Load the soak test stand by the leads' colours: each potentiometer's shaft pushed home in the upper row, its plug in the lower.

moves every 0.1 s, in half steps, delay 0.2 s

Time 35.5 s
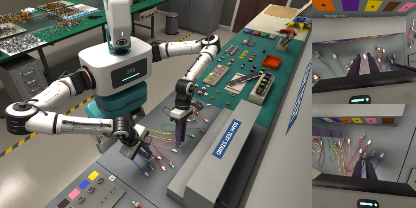C540 R500693393532593518451532419014e408609367 L536688409496593464444468424027e576608497

R540508540470490516500e620450536 L524494530490500508500
R536508536472492514500e608462542 L512498516496500504500
R530506530478494510500e586474540
R518504518488496504500
hold
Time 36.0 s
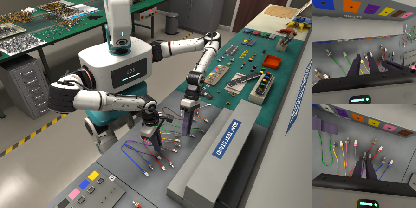C540 R510695403517598493455502411014e439596376 L541687416489589456446458427027e580612512

hold
hold
L502500500
hold
hold
hold
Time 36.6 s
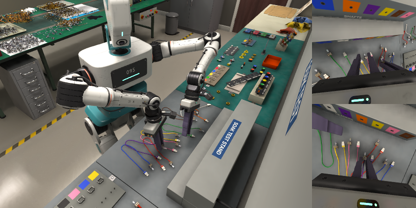C540 R511695403517598492456500410014e440596377 L542686416490589456446458427027e580612512

R504514504
R508526508
R508530508
R504528504
R502522502
R500516500500500500511
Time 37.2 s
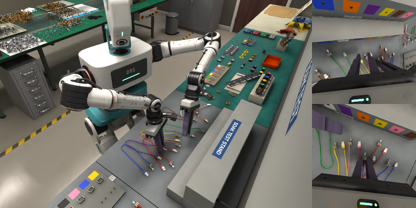C540 R512700405517598492456500410014e444599377 L542687416490589456446458427027e580612512

hold
hold
hold
R498504498
hold
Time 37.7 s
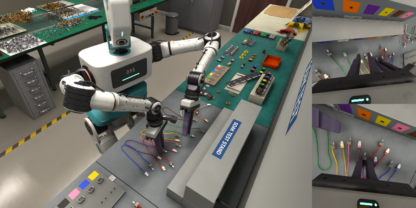C540 R513703405517598492456500410024e445600377 L542686416490589456446458427027e580612512

R498500498
R494484500
R492464498
R492454486500506502500e476474502
R492458470502512504500e474478500
R494470458502520506500 L500500500
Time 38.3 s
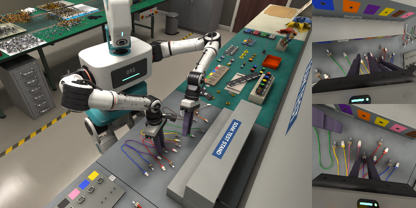C540 R511698405517598492455500411025e441596377 L542687416490589456446458427027e580612512

R498484454504526506500 L498500500502500500500
R500494454504530506500 L496500498510500492500
R498498454504532506500 L494500494518500486500
R500500452506530506500 L490500494522500484500
R502502454506530506500 L490500496522500484500
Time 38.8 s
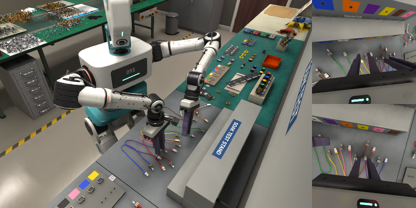C540 R511692393510599492436500423025e438596376 L541686415493592461444464425027e578609506

R506512466504526506500 L494500496514500490500
R510518480504522504500
R508512490
R502504498500504500500 L500500502500500500500
R500500500
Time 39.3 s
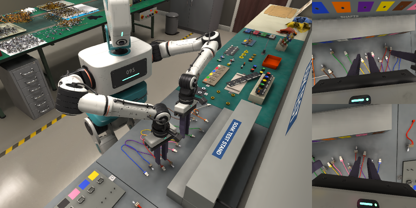C540 R512694384503600496419500441025e440600375 L539686414502596473442479421027e575605496

L500500500
hold
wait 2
R500516500e506500502
R502530498
R502534498
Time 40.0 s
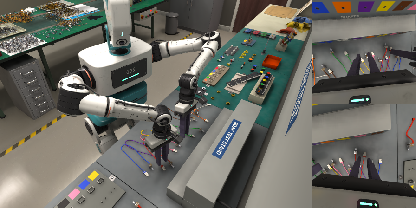C540 R512695383503600496419500442025e441600375 L539686415502596473442479421027e575605496

R502530498
R502524498
R502516498
R500510500
hold
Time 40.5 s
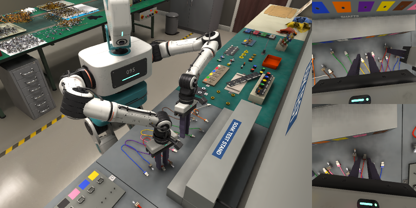C540 R512703383503600496419500441025e443604374 L539686415502596473442479421027e575605496

hold
R500498500500502500475
hold
hold
hold
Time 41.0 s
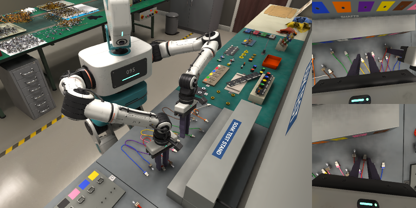C540 R512703383503600496418500442025e443604374 L539686415502596473442479421027e575605496

hold
hold
R500496500
R496476502
R492454504502498498500
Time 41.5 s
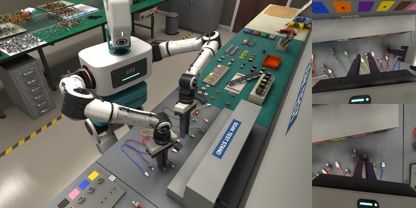C540 R512703383503600496418500442011e443604374 L539686415502596473442479421027e575605496

R492450504506494490500
R490456502512488480500e430488482 L498500498
R484470490516486474500 L486502484504502498500
R480482476516486472500 L472504468506506494500
R480492470518484472500 L460506450508510492500e462490424
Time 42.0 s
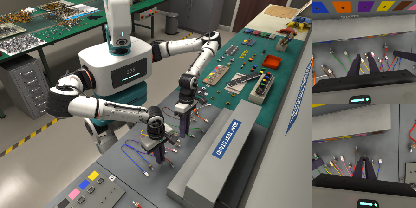C540 R510692383517598504424515437011e428601370 L538687413502597474441480422027e574605494

R480496468520484472500 L454506440508512492500e450492412
R480496468520486472500 L448506434510512490500e440498408
R480496468520486474500 L444508432510512490500e432506408
R482498470520486476500 L448510438508512490500
R484498472518486480500 L460514446506512490500
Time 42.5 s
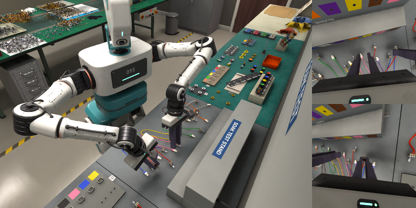C540 R504690374540588525442546433011e404615365 L525689397508598483432493427027e559604470

R490498484510492488500 L480520462504508492500
L498524478502506496500
L506516492
R502500500500498500500
R500500500
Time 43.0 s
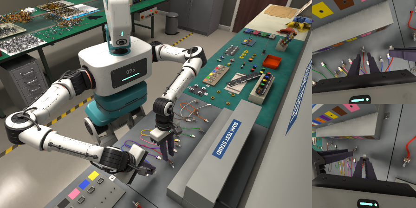C540 R502689370547581535451557434011e398621365 L520693388513598486426500432027e549609459

hold
hold
hold
L504512498500512500500
L506524498502522500500
L506530498502516500500
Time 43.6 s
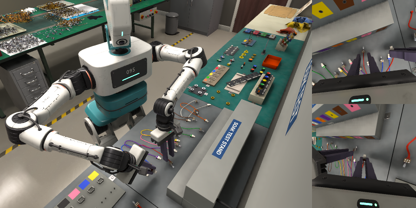C540 R502689370547581536452557434011e399621365 L520694388512598485424500435027e550609460

L504528496
L502524496
L502520498
L502516498
L502512498
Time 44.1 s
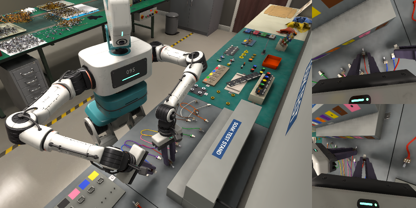C540 R502689370547581536452557434011e399621365 L521701387511598486420500440027e551614459

L500508500e498498500
L500502500
hold
L500500500500500500473
hold
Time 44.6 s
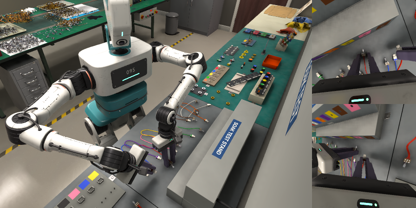C540 R502689370547581536452557434011e399621365 L522703387511598485420500440027e550614459

hold
L500500500
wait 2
L500496500
L496478502
L492454504
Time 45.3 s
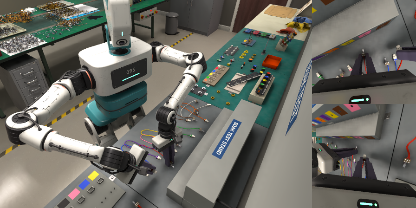C540 R502689370547581536452557434011e399621365 L522703387511598485420500440014e550614459

L482434504500504500500
L470422504500508500500e490456508
L460414506500512500500e484452506
R498498500500502500500 L458412504500514500500e482456506
R488484502496508502500 L468410504500514500500e484460508
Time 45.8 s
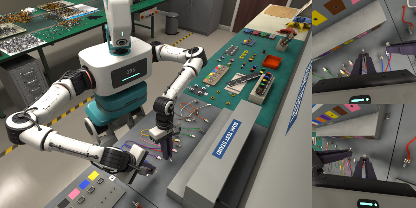C540 R502689370547581536452557434011e399621365 L516687388511598484417500444014e548604461

R478468502492514506500 L486412502500514500500e490464512
R470454504490518510500 L526428502500514500500
R464446506490522512500 L564448500500514500500
R462440506490524512500 L572466498500512500500
R462440506490524514500e474464518 L562478500500510500500
